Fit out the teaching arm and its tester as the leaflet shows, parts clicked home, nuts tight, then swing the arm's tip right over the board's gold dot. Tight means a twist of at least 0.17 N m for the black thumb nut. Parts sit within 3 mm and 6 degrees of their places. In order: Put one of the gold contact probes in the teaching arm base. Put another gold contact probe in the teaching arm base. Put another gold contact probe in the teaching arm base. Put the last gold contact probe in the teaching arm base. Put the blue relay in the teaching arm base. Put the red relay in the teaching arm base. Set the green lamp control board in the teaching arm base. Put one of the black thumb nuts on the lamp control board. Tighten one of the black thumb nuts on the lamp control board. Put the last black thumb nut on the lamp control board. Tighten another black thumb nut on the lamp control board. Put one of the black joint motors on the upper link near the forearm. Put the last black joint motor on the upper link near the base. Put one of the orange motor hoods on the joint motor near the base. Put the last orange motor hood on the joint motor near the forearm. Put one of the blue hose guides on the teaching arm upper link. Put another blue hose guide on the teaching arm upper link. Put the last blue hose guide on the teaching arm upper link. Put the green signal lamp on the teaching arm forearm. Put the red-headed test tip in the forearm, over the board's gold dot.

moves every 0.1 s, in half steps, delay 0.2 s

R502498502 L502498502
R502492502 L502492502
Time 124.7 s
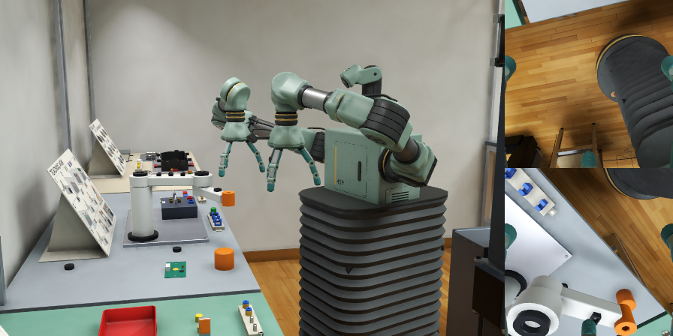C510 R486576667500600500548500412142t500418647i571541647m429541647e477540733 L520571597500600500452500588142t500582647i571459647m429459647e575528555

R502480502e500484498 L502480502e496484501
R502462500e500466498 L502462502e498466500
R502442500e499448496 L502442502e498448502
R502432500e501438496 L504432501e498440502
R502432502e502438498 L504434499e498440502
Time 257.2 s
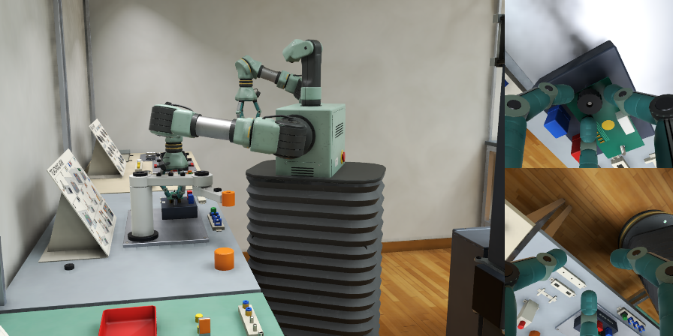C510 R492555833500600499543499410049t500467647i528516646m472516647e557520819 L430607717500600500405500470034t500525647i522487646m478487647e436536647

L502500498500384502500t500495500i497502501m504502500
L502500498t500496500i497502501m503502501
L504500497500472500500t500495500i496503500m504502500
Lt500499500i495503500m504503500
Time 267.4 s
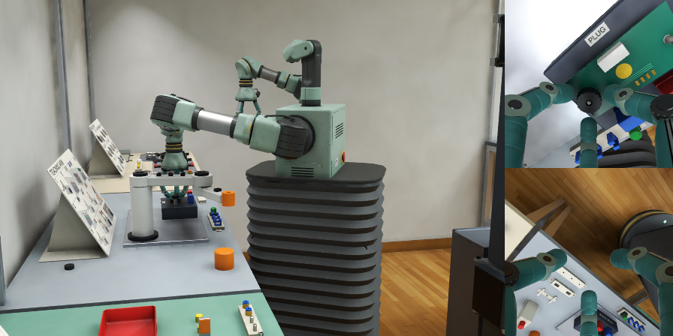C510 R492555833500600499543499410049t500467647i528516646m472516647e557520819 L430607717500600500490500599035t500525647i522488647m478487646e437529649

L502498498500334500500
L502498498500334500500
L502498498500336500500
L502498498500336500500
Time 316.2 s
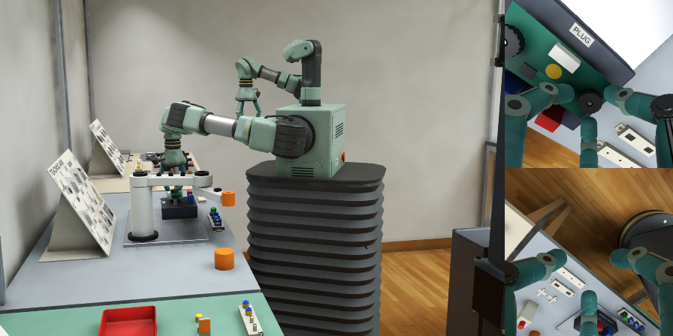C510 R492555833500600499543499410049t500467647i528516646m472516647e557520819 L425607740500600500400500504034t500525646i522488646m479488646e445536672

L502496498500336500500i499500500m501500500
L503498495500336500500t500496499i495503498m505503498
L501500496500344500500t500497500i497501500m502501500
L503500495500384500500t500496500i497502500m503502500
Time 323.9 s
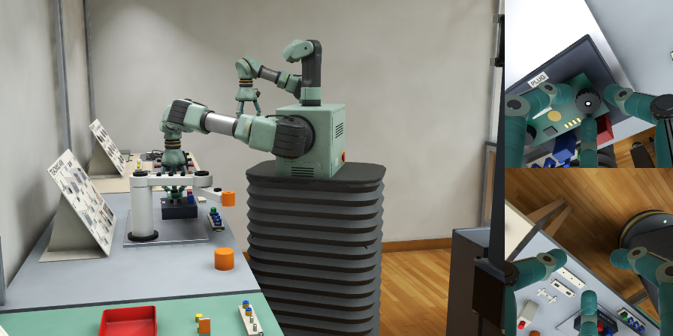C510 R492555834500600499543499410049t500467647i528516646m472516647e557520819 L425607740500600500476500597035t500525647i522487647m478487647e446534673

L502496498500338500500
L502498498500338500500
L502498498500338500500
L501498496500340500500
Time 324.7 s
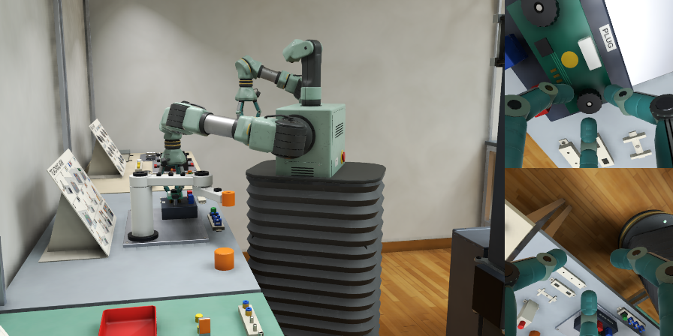C510 R492555834500600499543499410049t500467647i528516646m472516647e557520819 L425607740500600500408501460035t500525647i522487647m478487647e445536672

L502500498500434500500i498501501m503502501
Lt500495500i497502500m504502500
Lt500495500i496502500m504503500
Lt500501500i496502500m501501500
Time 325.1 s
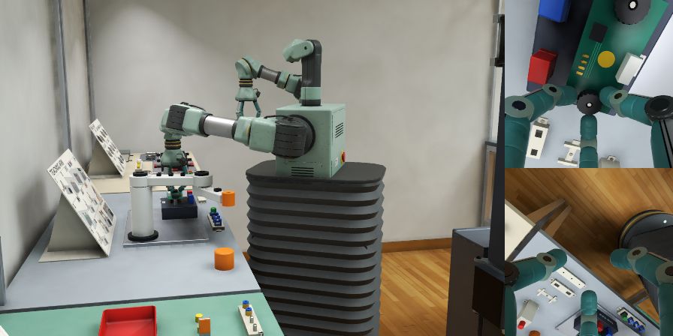C510 R492555833500600499543499410049t500467647i528516646m472516647e557520819 L425607740500600500453500412025t500520646i519489646m482490647e444537672

Lt500499499i499500500m501501499
Lt500494498i495503498m507504497
Lt500489496i491506495m512507494
L503498495500506500500t500486494i486509492m517509491
L503498495500536500500t500485493i484509491m518510490
L504498497500570500500i484510491
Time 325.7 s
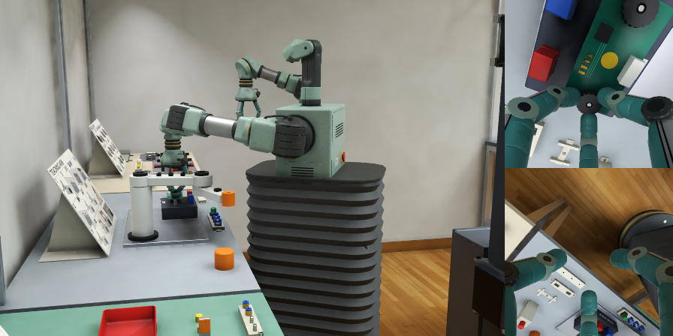C510 R492555833500600499543499410049t500467647i528516646m472516647e557520819 L425607740500600500457500410020t500518647i515491646m484491647e444537672

L504498497500598500500i485510491m518510489
L504498497500612500500i487512491m519508489
L504498497500616500500i488514491m521506489
L502496498500618500500
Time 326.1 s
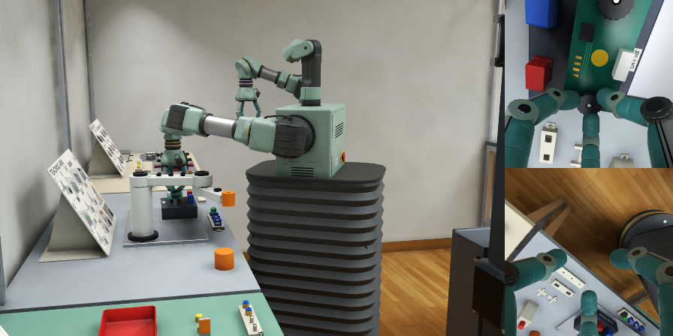C510 R492555833500600499543499410049t500467647i528516646m472516647e557520819 L425607740500600500433500425019t500517647i513489646m483494646e445537672

L502496498500616500500i491516492m522502490
L504496497502614500500i494519493m523499491
L503496495500612500500i494521492m521495492
L505498493500612500500i496524492m520493493
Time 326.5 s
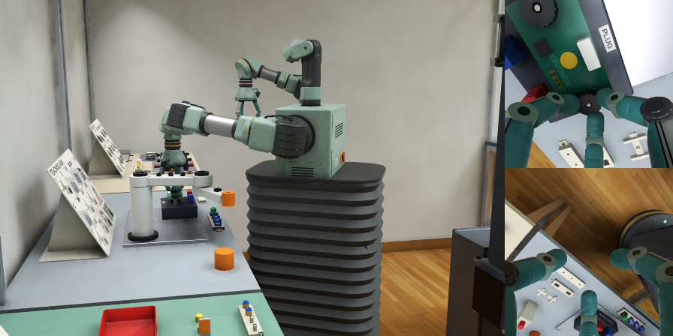C510 R492555833500600499543499410049t500467647i528516646m472516647e557520819 L425608740500600500402500478018t500517647i510486645m484499645e445536673

L503500491500610500500t499485493m517491495
L500504490500610500500t500488494i490514492m513503493
L497506492500610500500
L497508496500610500500
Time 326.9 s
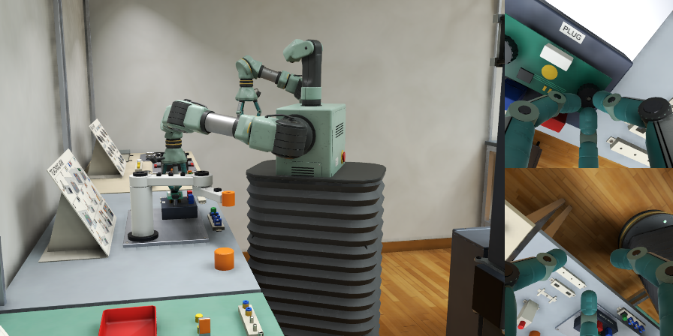C510 R492554834500600499543499410049t500467647i528516646m472516647e557520819 L426606741500600500407500537011t500514645i510488645m492492644e445535673

L500508498500610500500
L500508498500610500500
L500508498500610500500
L499508496498610500500
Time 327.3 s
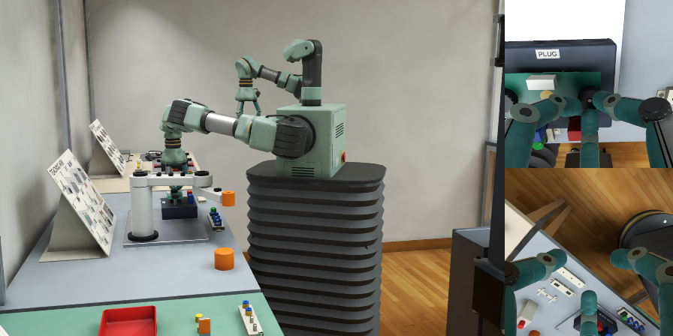C510 R492554833500600499543499410049t500467647i528516646m472516647e556520819 L426606740500600500443500582011t500513644i507486644m488495644e445534673

L499506496498610500500
L499506496498610502500
L499506496500610502500
L497504494500606502500i498515495
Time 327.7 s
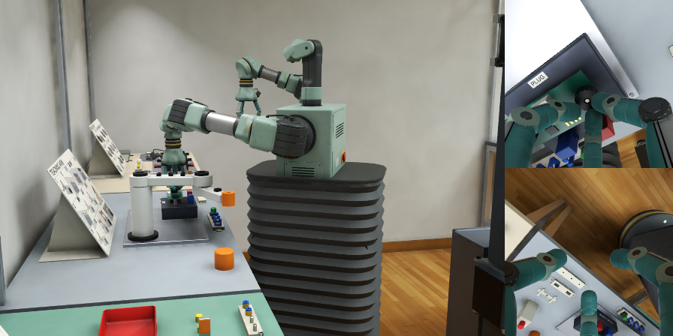C510 R492554833500600499543499410049t500467647i528516646m472516647e557520819 L426606740501600500498500600011t500511643i502483642m487499644e446534674

L495502495500576500500t500499500i502513498m508497497
L493502495498538500500t500509503i513503504m498491502
L493500495498494502500t500516505i520492508m490486504
L495500495500458502500t500513505i515495507m493489504
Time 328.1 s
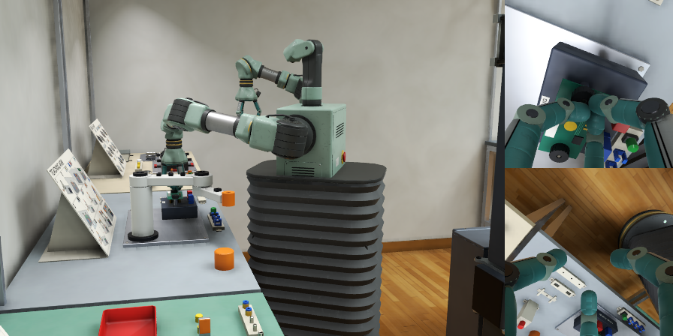C510 R492555833500600499543499410049t500467647i528516646m472516647e557520819 L427607740501600500551499586001t500508642i501495639m488502643e446533674

L497502494500420502500t500509502i517494506m492490503
L499504494500398500500t500496500i508499506m503500501
L499504496500412500500t500494500i504499505
L499506496
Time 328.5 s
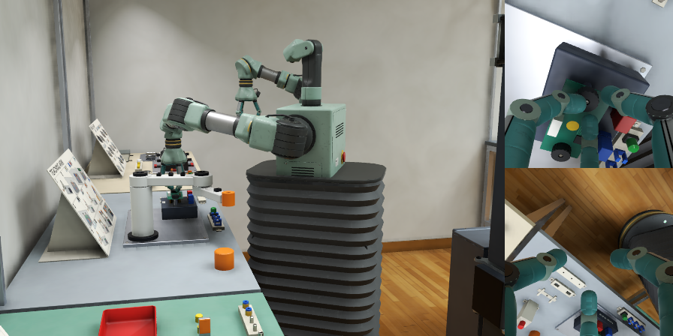C510 R492554833500600499543499410049t500467647i528516646m472516647e556520819 L426606740500600500541500591022t500523647i509493642m480489647e446533674

L501508496t500495500i501498504m505503500
Lt500494500i501499503m505503500
Lt500497499i501499503m501501499
Lt500500499i500499503
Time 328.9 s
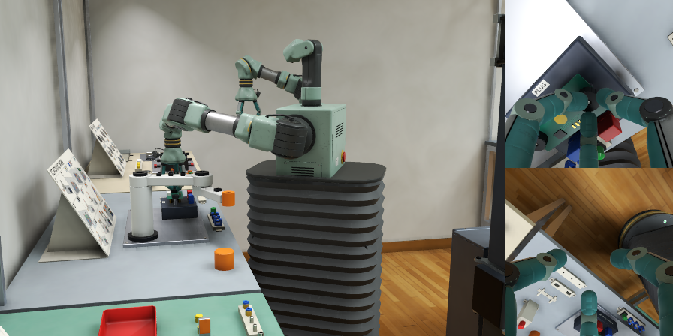C510 R492555833500600499543499410049t500467647i528516646m472516647e557520819 L425606740500600500505500600014t500517647i509496643m485491647e446533674

hold
Li499499503
L505510495500502498500i499500502
L506512497500520498500i499500502
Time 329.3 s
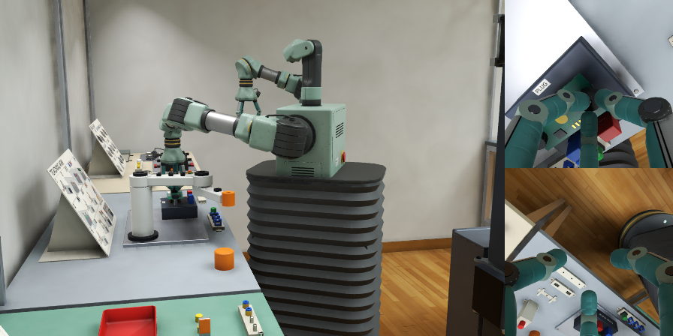C510 R492554833500600499543499410049t500467647i528516646m472516647e557520819 L425606740500600500504500600011t500516646i507497644m485492646e446533673

L508512497500542498500i498500502
L508512497500558498500
L510512496500568498500i498500502
L510512496498572498500t500497499i499501499m504502498
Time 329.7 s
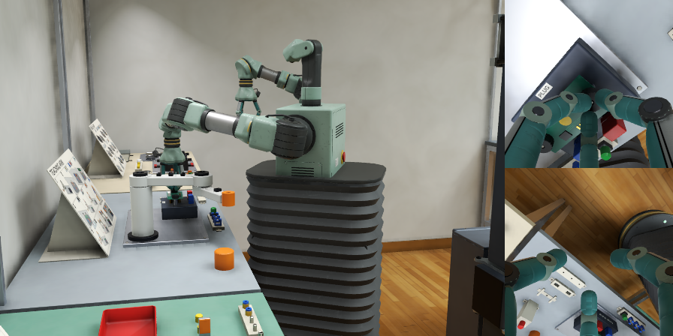C510 R492554833500600499543499410049t500467647i528516646m472516647e557520819 L425606740500600500516500599009t500516646i505497645m485492646e446533673

L510512498498570498500t500491496i492505494m512507494
L510512498500552498500t500485492i485509488m519510489
L506510497t500486493i484509488m519512488
Li487508490
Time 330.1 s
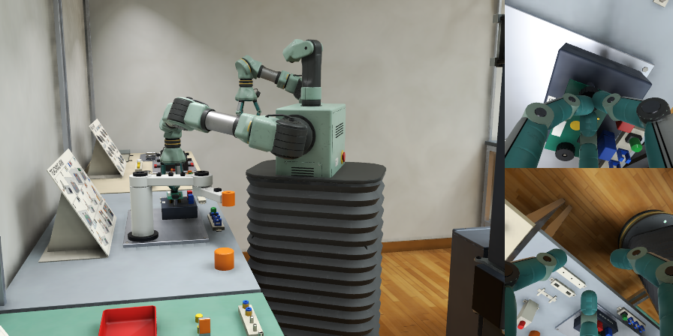C510 R492555833500600499543499410049t500467647i528516646m472516647e557520819 L425606740500600500551500586002t500512645i501499643m488492645e446533674

Lm517512489
hold
hold
L497504496i489507491m516512489
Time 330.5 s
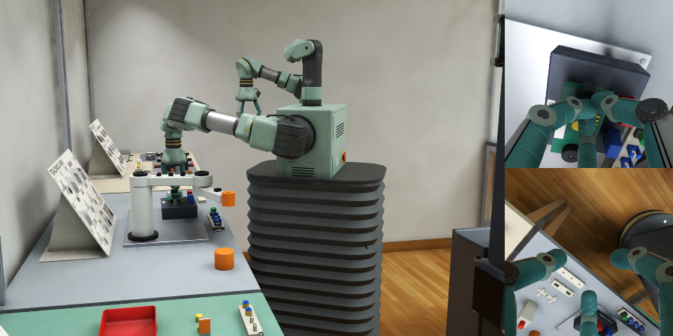C510 R492554833500600499543499410049t500467647i528516646m472516647e557520819 L426606740501600500559500581001t500510644i498500641m490492645e446533674

L497500496t500495496i497503496m510508493
Lt500506500i512494502m498501499
Lt500514502i523488505m489496502
Lt500514503i522488505m488494502
Lt500511502i517491504m487493503
Lt500504501i515492504m494497501
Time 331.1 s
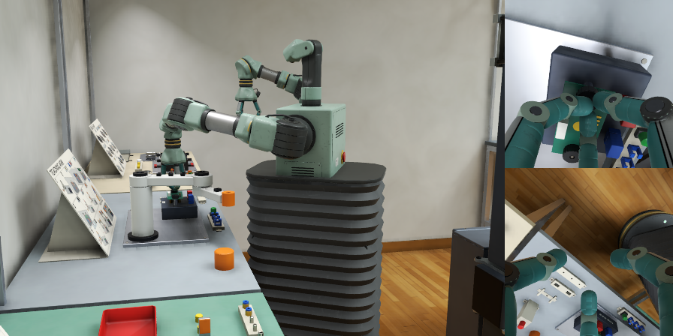C510 R492555833500600499543499410049t500467647i528516646m472516647e557520819 L425606740501600500559500581010t500516644i506496642m488492644e446533674

L501500496500492500500i510495503m498499500
L501500496500460500500i502499501m501501500
L501500496500424500500
L504500497500394500500i498501500
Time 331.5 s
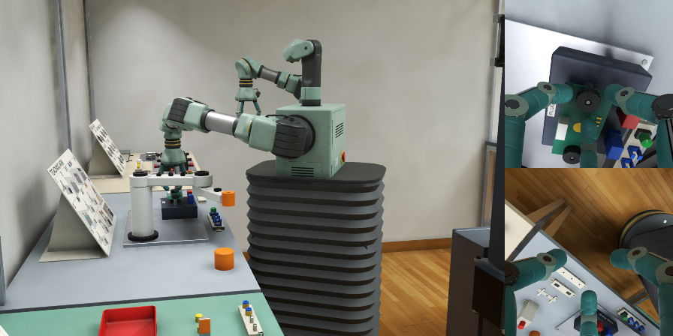C510 R492555834500600499543499410049t500467647i528516646m472516647e557520819 L425607740500600500558500581038t500526647i524486646m477486646e446533673

L504500497500384500500t500498500i497502500m502501500
L502502498500412500500t500496499i495502499m504502499
L501504496500448500500t500497500i497502500m502501500
Lt500495500i496502500m504502500
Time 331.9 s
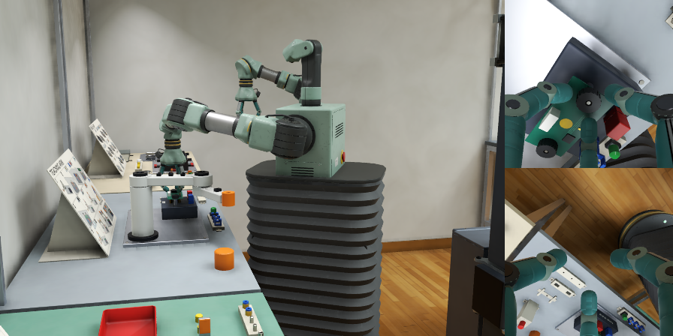C510 R492555833500600499543499410049t500467647i528516646m472516647e557520819 L426607740501600500516500599036t500526647i523487647m478487646e446533673

Li496502500
Lt500495500i496502500m504502500
Lt500495500i496503500m504502500
Lt500501500i496503500m504502500
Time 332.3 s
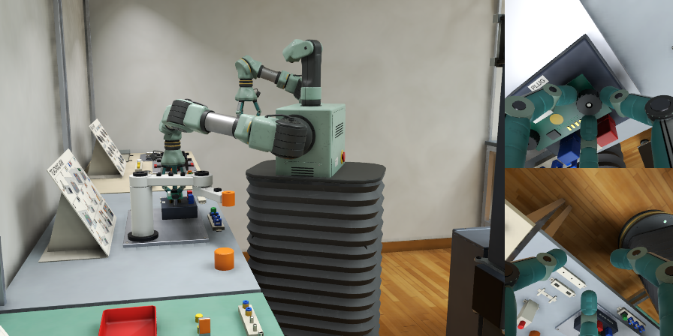C510 R492555833500600499543499410049t500467647i528516646m472516647e557520819 L425608740501600500493500600026t500520647i518489647m482489646e446534673

Lt500501499i500500499m504502500
Lt500495498i495503498m504502498
Lt500488495i489506494m510506494
Lt500487495i487508493m511507493
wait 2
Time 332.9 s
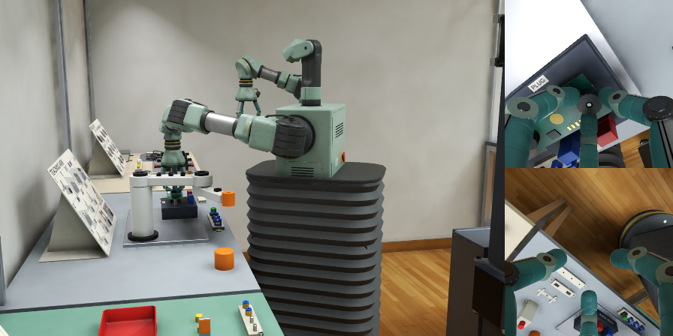C510 R492555833500600499543499410049t500467647i528516646m472516647e557520819 L425608740501600500493500600019t500518646i515491646m485492646e446534673

L503496495500522502500t500488495i487509493m512507493
L503498495500544500500i486509492m514508492
L503498495500562500500t500487494i486510492
L504498497500570500500t500485493i484512491m516508491
L502496498500572500500t500483492i483514489m519507490
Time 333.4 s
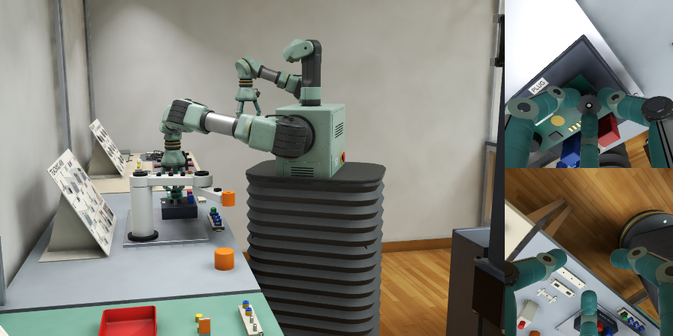C510 R492555833500600499543499410049t500467647i528516646m472516647e557520819 L425608740500600500501500600019t500518647i515490646m485493646e446534673

L504496497500570500500t500482491i483517488m522507488
L504496497500550500500i485519488
L503496495500530500500i486520488m523506488
Li486521488m524504488
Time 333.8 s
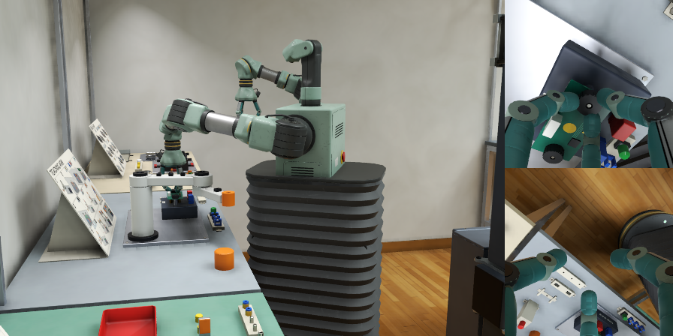C510 R492555833500600499543499410049t500467647i528516646m472516647e557520819 L425608740500600500538500593018t500517646i512487646m484495646e446534674

L503496495
Li487522488m524502488
hold
Lt500487494i487515491m517505491
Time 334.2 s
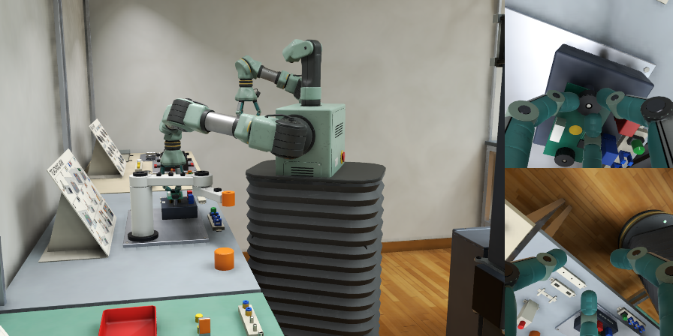C510 R492555834500600499543499410049t500467647i528516646m472516647e557520819 L425608740500600500549500587018t500517646i512488646m484496645e446534674

Lt500495498i496506498m507501498
Lt500501500i501500500m499500500
Lt500502500i502499500m499498500
Lt500503500i503499500m498498500
Lt500504500i504499500m497497500
Lt500506500i508500500m496495501
Lt500504500i507501500m497494500
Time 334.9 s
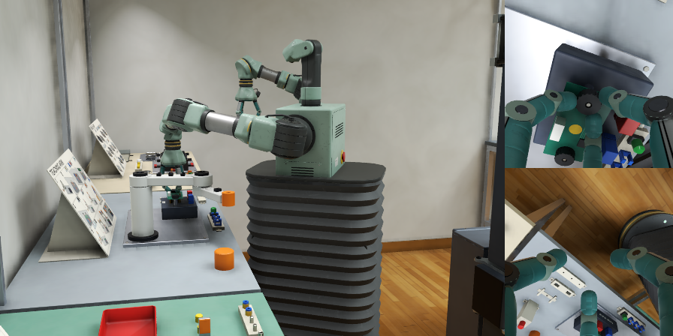C510 R492555833500600499543499410049t500467647i528516646m472516647e557520819 L425608740500600499550500587024t500520647i514485646m482495646e446534674

Lm498495500
hold
Lm499498501
hold
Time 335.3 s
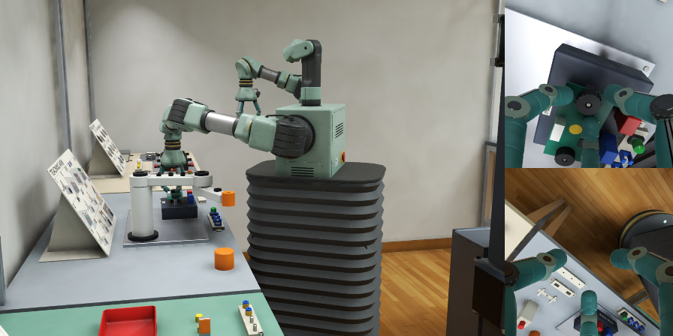C510 R492555834500600499543499410049t500467647i528516646m472516647e557520819 L425608740500600499550500587034t500525647i521486646m478489646e446534674

L502494498i501501500m500499500
L502484498500496500500
L503470493500490500500
L507464481500480500500
L510468462500466500500
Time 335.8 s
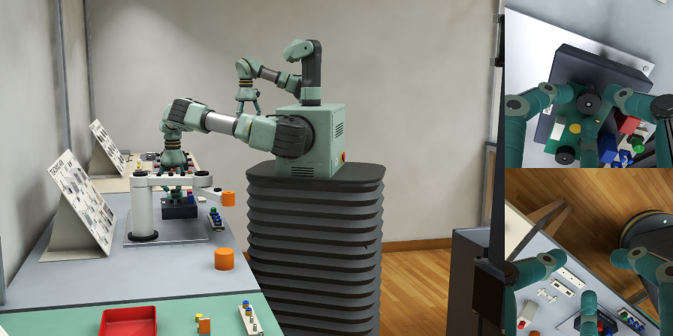C510 R492555833500600499543499410049t500467647i528516646m472516647e557520819 L425607740500600499549500587035t500525647i522487646m478487646e446533674

L513478433500448500500e470484432
L517488408500434500500e462486407
L521494395500426500500
L521498397500428500500
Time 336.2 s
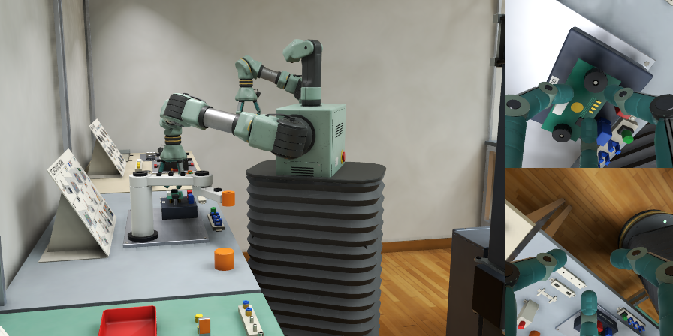C510 R492555834500600499543499410049t500467647i528516646m472516647e557520819 L427603734500600499531501595035t500525647i523487646m478487646e444529669

L517508420500442500500
L513518445500460500500t500499500
L507526470t500496499i496502499m504502499
L504530485t500496500i498501500m502501500
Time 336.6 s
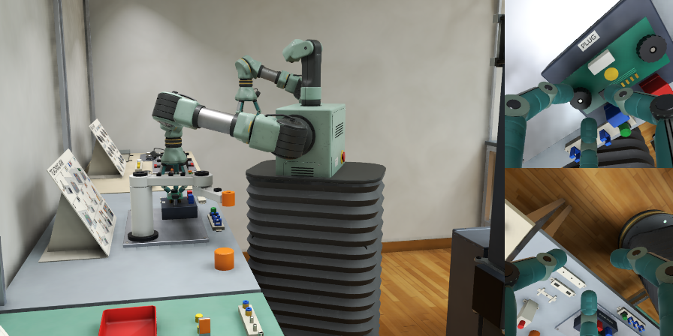C510 R492554833500600499543499410049t500467647i528516646m472516647e557520819 L429603719500600500495500600035t500525647i523487646m478487646e438527652

L503522493t500495500i496502500m504502500
Lt500496501m503502501
Lt500495500i497502500m503502500
Lt500499500i496502500m504502500
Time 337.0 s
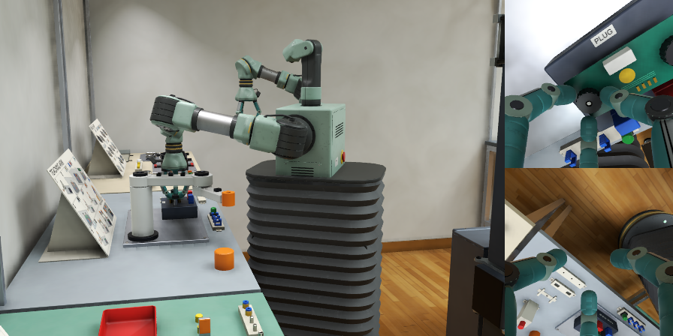C510 R492555834500600499543499410049t500467647i528516646m472516647e557520819 L430608717500600500489500599027t500520647i520489646m481489646e437530649

Lt500500499m504502500
Li499501500m504502500
Li501499500m504503500
Lt500495498i496502498m504502498
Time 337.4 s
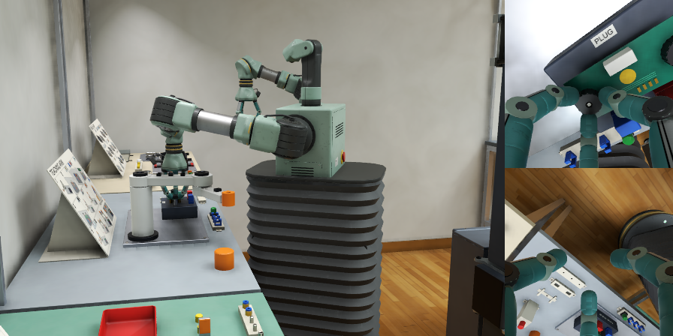C510 R492555833500600499543499410049t500467647i528516646m472516647e557520819 L430608717500600500489500599022t500520647i517490647m485491647e437530649

Lt500490496i489506494m510505494
Lt500488495i485508493m512507492
Li488507494m511507494
Lt500490496
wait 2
L502496498500522500500t500488495i486508493m513508492
L502496498500544500500i485508493m514509492
L502496498500562500500t500487494i485509492m515509491
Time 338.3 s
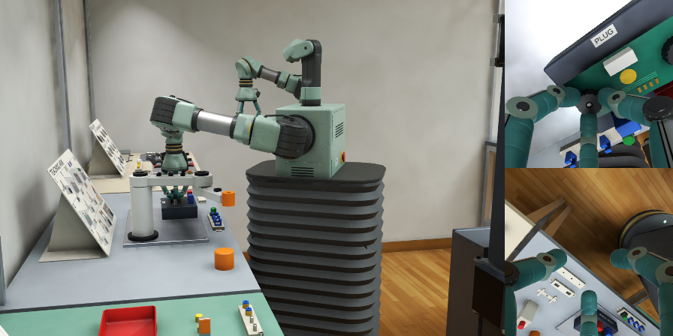C510 R492555833500600499543499410049t500467647i528516646m472516647e557520819 L430608717500600500490500599019t500518646i516491646m486492646e437530649

L502496498500570500500
L502498498500572500500t500488495i488510493m515506492
L504498497500570500500t500486494i488513492m519505491
L504496497500550500500t500485493i488516491m522505489
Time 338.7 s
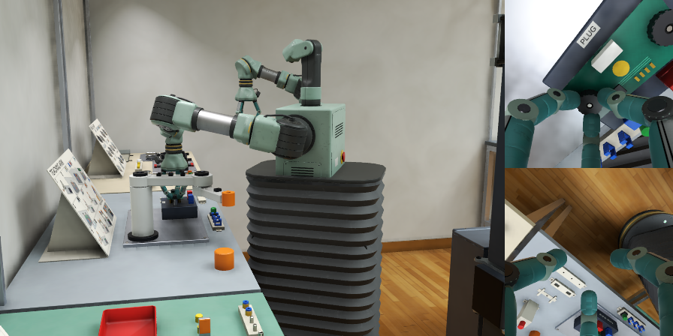C510 R492555833500600499543499410049t500467647i528516646m472516647e557520819 L429608717500600499521500598019t500518646i513489645m484495646e437529650

L504496497500530500500t500483492i486519489m524505487
Li486520488m523503488
Li487521488m523502488
Li487522488m524501488
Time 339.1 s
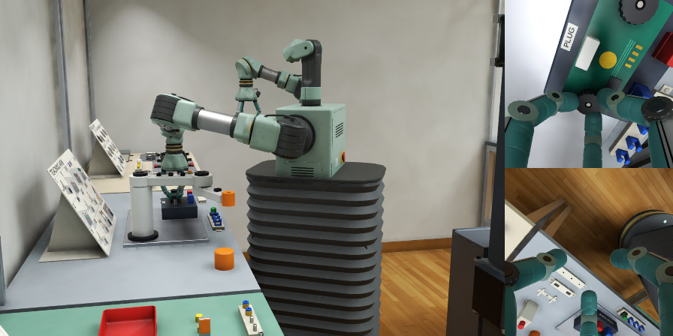C510 R492555833500600499543499410049t500467647i528516646m472516647e557520819 L430608717500600499545501589018t500517646i512487646m485497645e437529650

Li488523488
Lt500488494i488516491m517504491
Lt500496499i496506498m507500498
L500498498t500501500i501500500m499500500
Lt500502500i502499500m499498500
Lt500503500i503499500m498498500
Lt500504500i504499500m498497500
Lt500507500i507500500m495493500
Lt500508500i506502500m496493500
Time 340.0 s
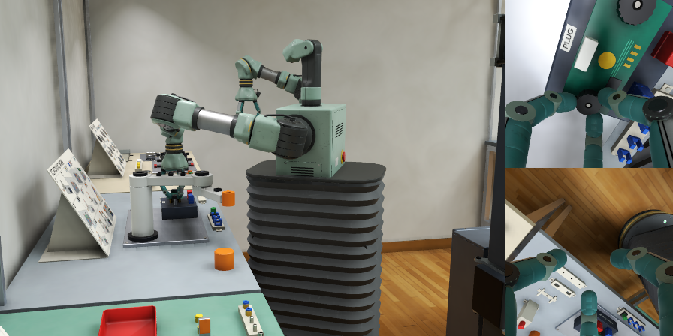C510 R492555833500600499543499410049t500467647i528516646m472516647e557520819 L430608717500600499547501588022t500519646i513485646m482496646e437529650

Lt500509501m498495500
Lt500509502i503502501m500497501
hold
L504500497t500505502
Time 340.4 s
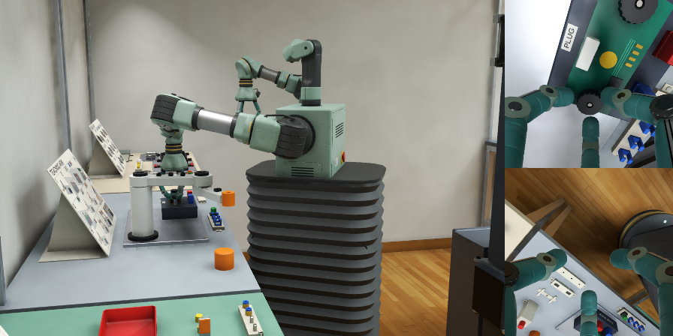C510 R492554833500600499543499410049t500467647i528516646m472516647e557520819 L429608717500600499547501588031t500522644i520486646m478489646e437529650

Lt500504502
L503502495
Lt500503502
L504498497
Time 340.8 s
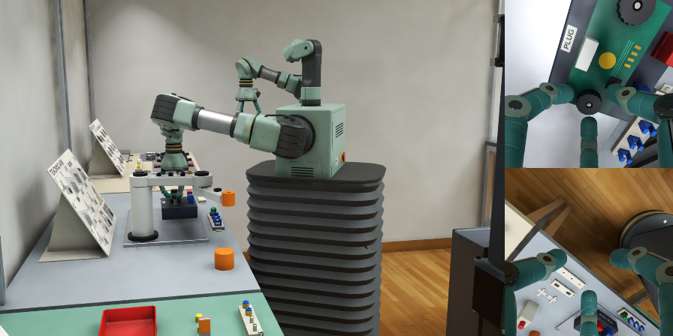C510 R492555833500600499543499410049t500467647i528516646m472516647e557520819 L429608717500600500547500588035t500527646i522487647m478488647e437529650

L504492497t500502502
L504482497
L503468495t500501501
L501444492500498500500t500497499
L499422480500494500500t500496499
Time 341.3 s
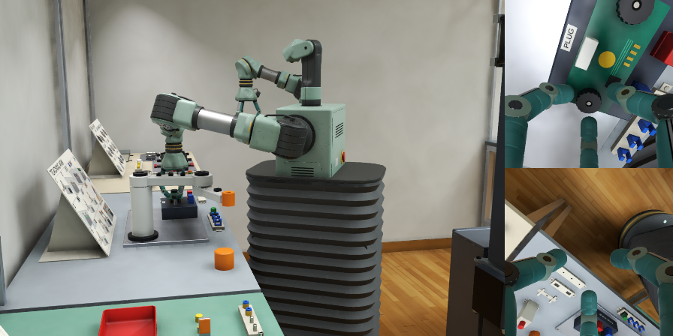C510 R492555834500600499543499410049t500467647i528516646m472516647e557520819 L430607717500600499547500588037t500529648i522487647m478488647e438528650

L496400454500486500500t500497499
L491384424500478500500t500498499
L488382393500468500500
L484390369500460500500
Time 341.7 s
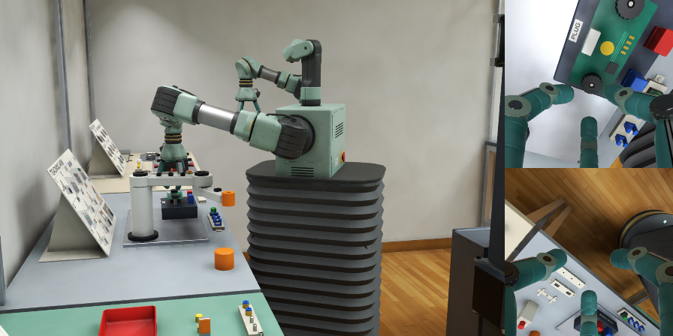C510 R492555834500600499543499410049t500467647i528516646m472516647e557520819 L429597715500600499544501590035t500526647i522487647m479488647e439522647

L481404353500454500500
L482418345500452500500
L481428339500450498500
L480436335500450498500
